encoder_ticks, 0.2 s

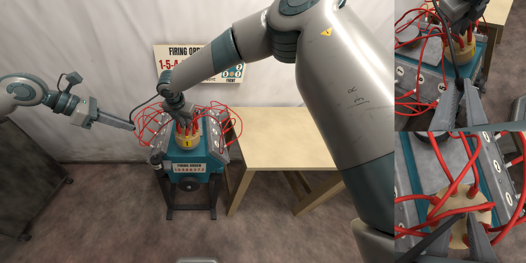R joints 123 -4 -126 89 104 -62 107, 657 55 167, 35 -14 -93, -41 -91 -1, 24. L joints 106 75 -93 124 109 -54 -13, 546 260 256, 36 -61 -71, -86 -50 -1, 14. Torso joints 658. Base. Head 0 40. Camera 140 3 572, 76 0 -65, 0 -100 0
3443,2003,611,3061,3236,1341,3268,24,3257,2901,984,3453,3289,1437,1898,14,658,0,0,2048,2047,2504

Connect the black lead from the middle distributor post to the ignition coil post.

3476,2009,636,3073,3256,1316,3265,25,3252,2902,981,3470,3275,1448,1913,0,658,0,0,2048,2048,2503
